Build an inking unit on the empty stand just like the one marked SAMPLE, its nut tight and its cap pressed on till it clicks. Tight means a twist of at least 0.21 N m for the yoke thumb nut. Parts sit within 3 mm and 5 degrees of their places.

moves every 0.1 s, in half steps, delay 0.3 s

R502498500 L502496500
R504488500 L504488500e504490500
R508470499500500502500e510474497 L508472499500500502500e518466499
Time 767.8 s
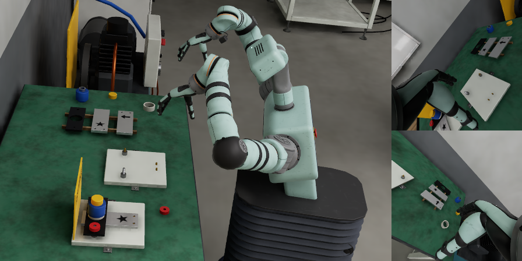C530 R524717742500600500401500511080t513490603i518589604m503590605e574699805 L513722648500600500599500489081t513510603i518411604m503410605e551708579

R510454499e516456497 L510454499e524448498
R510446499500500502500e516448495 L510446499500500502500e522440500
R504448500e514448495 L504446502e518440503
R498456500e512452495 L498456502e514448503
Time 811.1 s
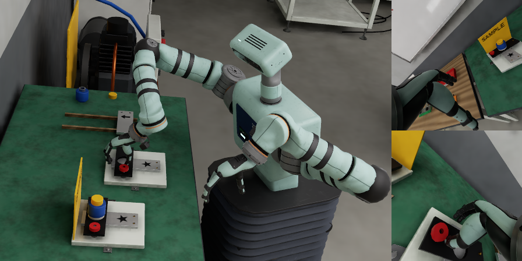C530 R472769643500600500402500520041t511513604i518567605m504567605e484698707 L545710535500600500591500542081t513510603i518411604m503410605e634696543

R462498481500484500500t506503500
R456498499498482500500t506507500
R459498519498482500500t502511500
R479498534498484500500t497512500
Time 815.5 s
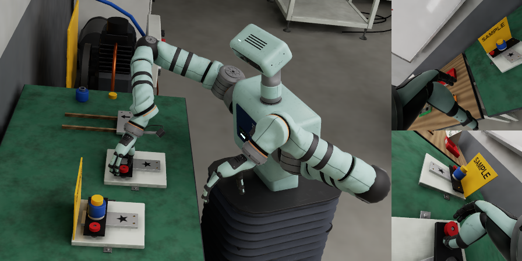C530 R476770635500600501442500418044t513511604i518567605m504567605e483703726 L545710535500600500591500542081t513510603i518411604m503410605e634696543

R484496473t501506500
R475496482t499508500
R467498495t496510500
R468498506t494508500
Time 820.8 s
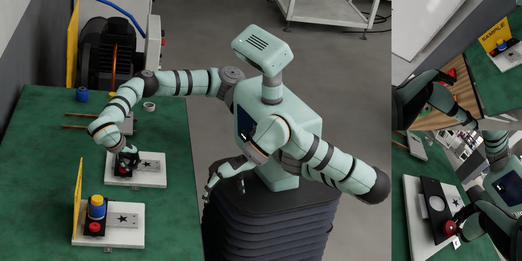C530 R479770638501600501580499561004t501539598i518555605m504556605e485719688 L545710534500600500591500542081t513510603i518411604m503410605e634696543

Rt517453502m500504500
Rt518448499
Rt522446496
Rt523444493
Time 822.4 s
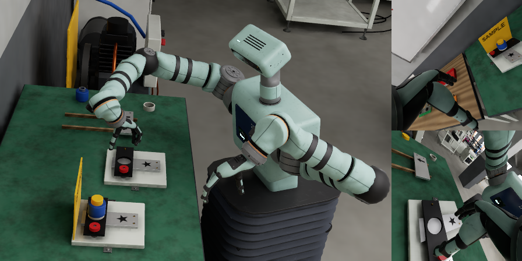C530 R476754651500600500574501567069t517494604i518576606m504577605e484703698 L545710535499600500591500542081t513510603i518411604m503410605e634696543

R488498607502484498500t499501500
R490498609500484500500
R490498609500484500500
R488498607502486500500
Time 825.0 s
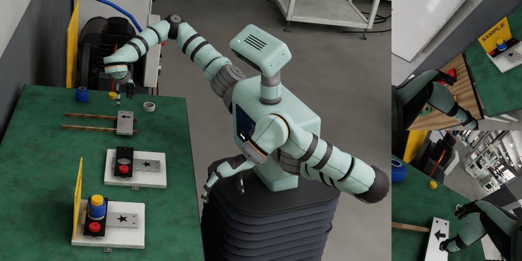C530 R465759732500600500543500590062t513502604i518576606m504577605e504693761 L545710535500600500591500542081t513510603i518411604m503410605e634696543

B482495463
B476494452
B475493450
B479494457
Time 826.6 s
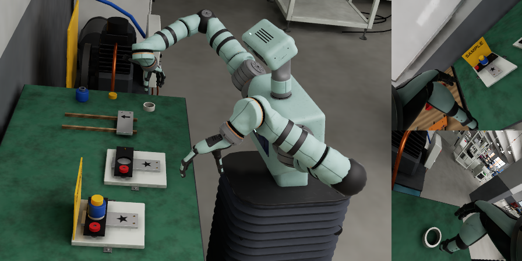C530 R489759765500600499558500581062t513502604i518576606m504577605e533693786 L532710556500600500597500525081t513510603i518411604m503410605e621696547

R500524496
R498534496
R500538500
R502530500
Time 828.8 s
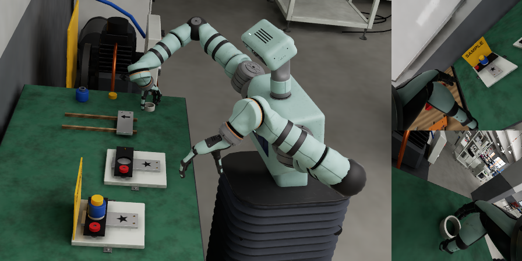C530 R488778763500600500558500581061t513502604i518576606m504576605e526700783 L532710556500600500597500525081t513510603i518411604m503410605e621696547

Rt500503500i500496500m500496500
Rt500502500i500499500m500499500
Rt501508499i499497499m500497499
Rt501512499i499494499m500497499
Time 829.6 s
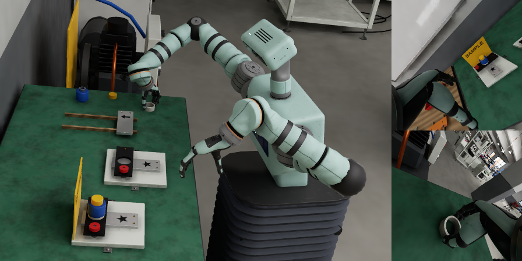C530 R488778763500600500558500581040t513513605i518566605m504565605e526700783 L532710556500600500597500525081t513510603i518411604m503410605e621696547

R500438480502478500500
R498430452502466500500
R494436426500458500500
R491454408500456500500t501511499i500493499m500495499
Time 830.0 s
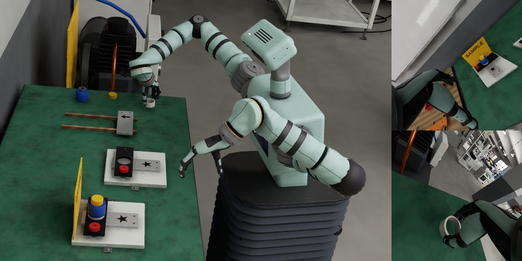C530 R488772762500600500553500585039t513513604i518566606m503564605e527698783 L531710556500600500597500525081t513510603i518411604m503410605e621696547

R488470399500456500500
R490482396500456500500
R490488394498456500500t501511498m500496499
R490494394498456500500i499494499
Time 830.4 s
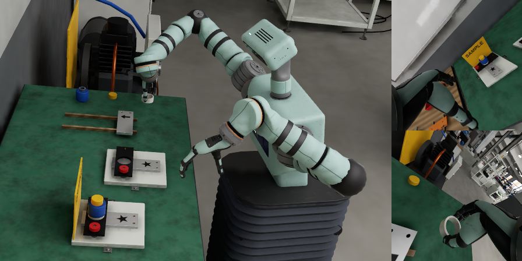C530 R486760745500600501524500597039t513513605i518566605m503564605e524691777 L532710556500600500597500525081t513510603i518411604m503410605e621696547

R490498396498456500500t500510498
R490498396498456500500
R490498394498456500500t501512498i500493499
R490498394498456500500t501513498
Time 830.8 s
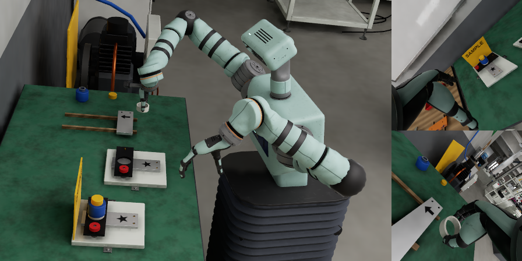C530 R483758724500600501494499600039t513513604i518565605m503564605e515688762 L531710556500600500597500525081t513510603i518411604m503410605e621696547

R490498394498456500500
R490498396498456500500m500495499
R488496395496456500500
R488496395496456500500
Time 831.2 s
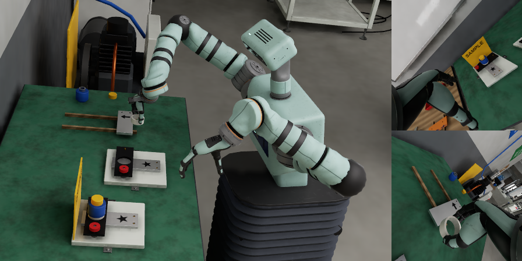C530 R481758698500600501458499591039t513513604i518565605m503564605e509687744 L532710555500600500597500525081t513510603i518411604m503410605e621696547

R488500397498454500500
R488504397498454502500
R489512407496458502500
R492526424496464500500
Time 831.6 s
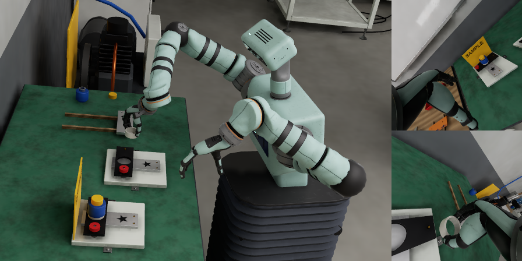C530 R478758674501600501430500572039t513513604i518565605m503564605e507687727 L532710555500600500597500525081t513510603i518411604m503410605e621696547

R494534452498474500500
R496532480498484502500
R500524496496492500500
hold
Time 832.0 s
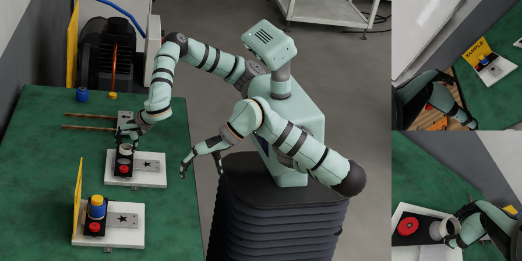C530 R476763655501600501412500548039t513513604i518565605m503564605e507692714 L532710555500600500597500525081t513510603i518411604m503410605e621696547

hold
hold
R500498504
hold
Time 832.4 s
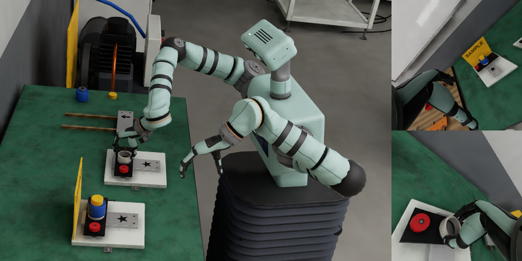C530 R476767653501600500410501543039t513513604i518565605m503564605e506696712 L532710555500600500597500525081t513510603i518411604m503410605e621696547

R500498504
R500498506
R500498506
hold
hold
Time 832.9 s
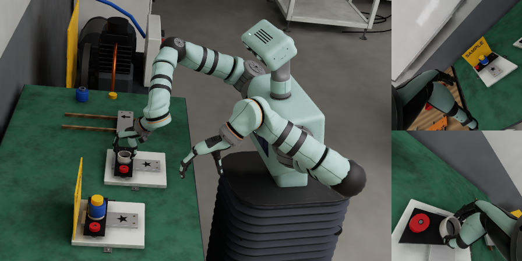C530 R476768653501600500410501544039t513513604i518565605m503564605e506696713 L532710555500600500597500525081t513510603i518411604m503410605e621696547

R502498502510500497500
R502500502517500493500
R502502502513500493500
R500504502506500498500
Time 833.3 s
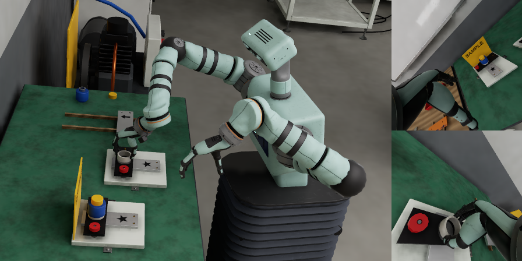C530 R475768654500600500410501544039t513513604i518565605m503564605e506696713 L532710555500600500597500525081t513510603i518411604m503410605e621696547

R500502502500500500500
R500500502496500502500
R502502502492500505500e493512513
R504504504488500505500
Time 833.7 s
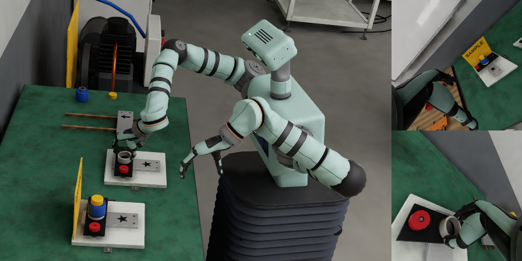C530 R475769654505599509410500544039t513513604i518565605m503564605e507696708 L532710555500600500597500525081t513510603i518411604m503410605e621696547

R502508506488500505500
R502508506490500505500
hold
hold
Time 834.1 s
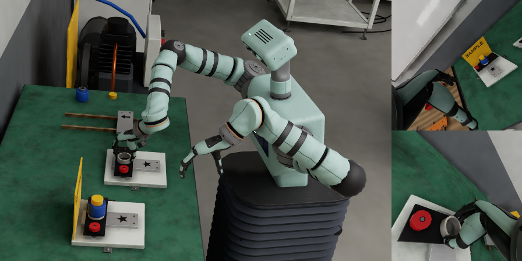C530 R476770654502600504410500544039t513513604i518565605m503564605e505698711 L532710555500600500597500525081t513510603i518411604m503410605e621696547

Rt500513498m501495499
Ri499492499
Rt500510499i500494499m500496499
Rt500503500i500498500m500499500
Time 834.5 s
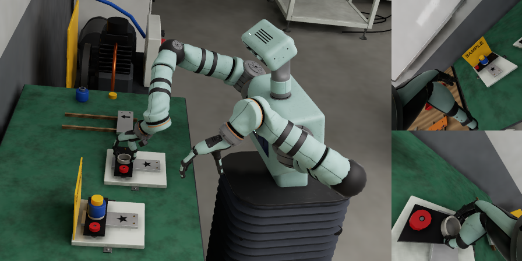C530 R476771654500600500410500544039t513513604i518565605m503564605e505698713 L532710555500600500597500525081t513510603i518411604m503410605e621696547

Rt500499500i500501500m500501500
Rt500499500i500502500m500502500
Rt500499500i500503500m500502500
Rt500498500i500503500m500503500
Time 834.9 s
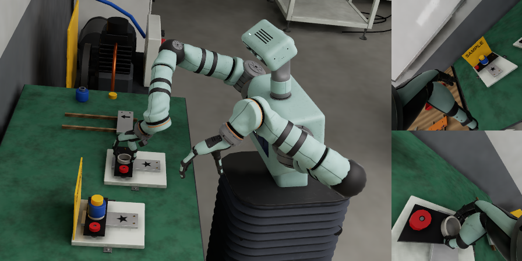C530 R476771654500600500410500544040t512512604i518565605m504564605e505698713 L532710555500600500597500525081t513510603i518411604m503410605e621696547

Rt500494500i500507500m500508500
Rt501488500i500514500m500515500
Rt501487500i500515500m500516500
Rt501494500i500507500m500514500
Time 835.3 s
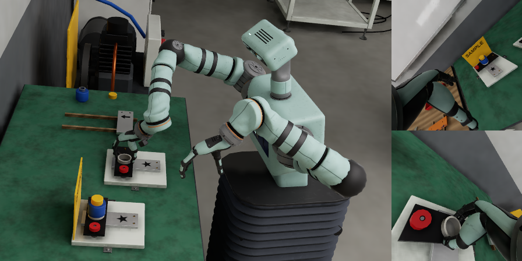C530 R476771654500600500410500544044t512510604i518567605m504566605e505698713 L532710555500600500597500525081t513510603i518411604m503410605e621696547

Rt500499500i500499500m500510500
Rt500502500
Rm500497500
Rm500494501
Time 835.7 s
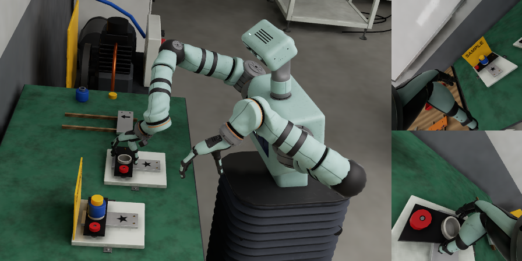C530 R476771654500600500410500544071t513498604i518582605m503581605e505698713 L532710555500600500597500525081t513510603i518411604m503410605e621696547

R502494502m500494501
R502474502
R500450506m500497500
R493428519
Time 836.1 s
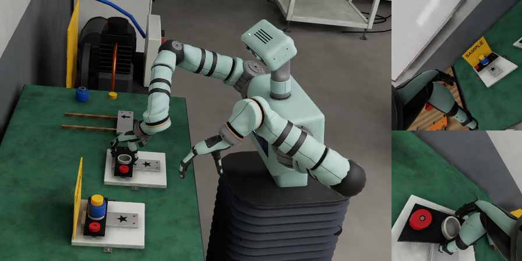C530 R476772654500600500410500544068t513500604i518579605m503582605e505699713 L532710555500600500597500525081t513510603i518411604m503410605e621696547

R485418537502500502500
R473432560
R464452581500500500500
R457470592
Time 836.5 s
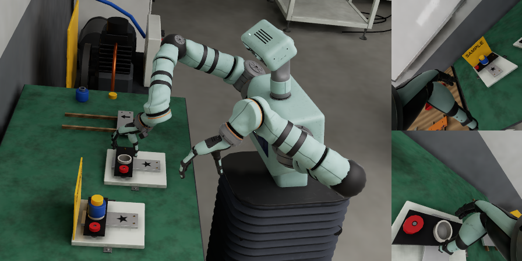C530 R475765655500600500410500544066t513500604i518579605m504579605e506692716 L532710555500600500597500525081t513510603i518411604m503410605e621696547

R455484594
R457492594e502512578
R457496596e506512574
R455496596e509512567
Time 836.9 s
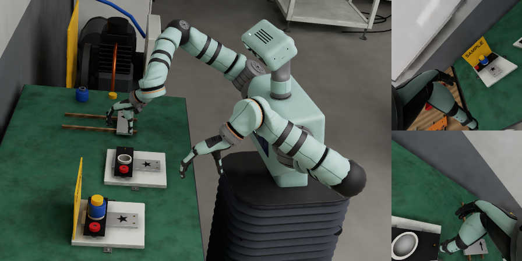C530 R467751671499600500410499543066t513500604i518579605m504578605e508686731 L532710555500600500597500525081t513510603i518411604m503410605e621696547

R455496596
R457498596
R455498596
R455498596
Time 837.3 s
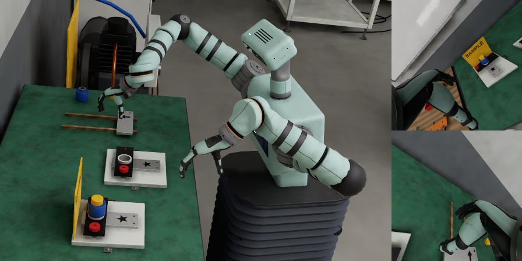C530 R457750692500600500410500543066t513500604i518579605m504578605e510687748 L532710555500600500597500525081t513510603i518411604m503410605e621696547

R457496596
R457498594
R457498594
R457498596
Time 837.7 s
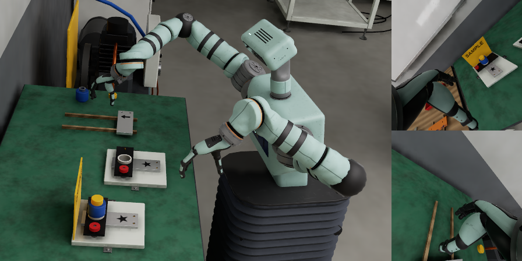C530 R447750713500600500410500543066t513500604i518579605m504578605e513690761 L532710555500600500597500525081t513510603i518411604m503410605e621696547

R457496594
R455498594
R457502594
R457512592
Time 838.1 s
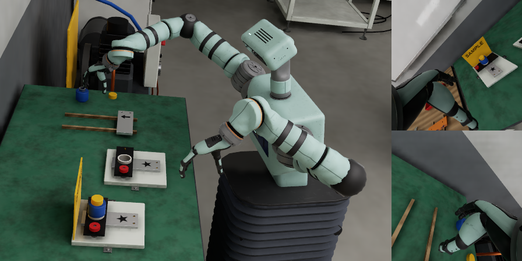C530 R437750733500600500410500543066t513500604i518579605m504578605e517694770 L532710556500600500597500525081t513510603i518411604m503410605e621696547

R461522585
R469536569
R478544548
R490540523
